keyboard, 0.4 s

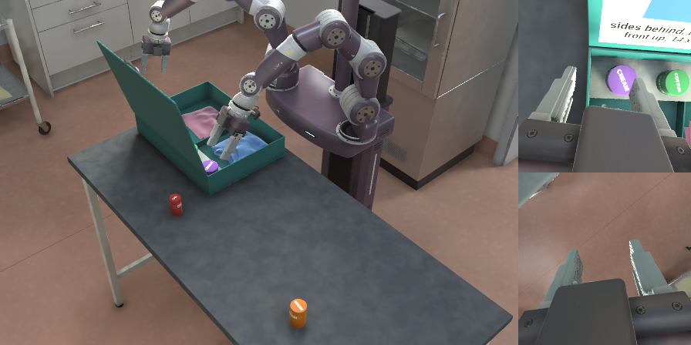R -387 1190 1910, -21 98 -6, -95 -22 -24, 60. L -124 1169 1425, -46 84 -30, -55 0 84, 68. Base. Camera 1317, 0 66 75, 100 0 0

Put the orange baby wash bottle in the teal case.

L> d48 r2 s73 q6
